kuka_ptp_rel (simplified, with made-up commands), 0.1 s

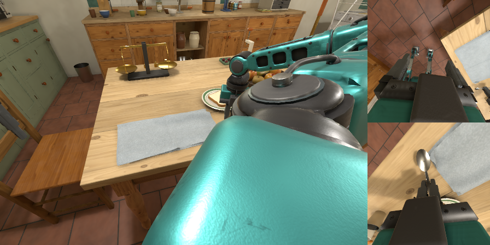R joints 68 124 -93 112 93 -65 -120, 164 -568 58, 0 0 -100, 95 30 0, 11. L joints 103 5 -86 76 102 -98 73, 450 -42 242, 0 0 -100, 0 -100 0, 94. Torso joints 135. Camera 82 -72 446, 37 -65 -67, -87 -50 0

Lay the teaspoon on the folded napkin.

R: PTP_REL {A1 -0.65, A2 -1.96, A3 1.48, A4 0.83, A5 -0.52, A6 -0.59, A7 3.06}
R: GRIP(5.1)
L: PTP_REL {A1 0.03, A2 -0.02, A3 0.02, A4 -0.08, A5 0.02, A6 -0.04, A7 -0.05}
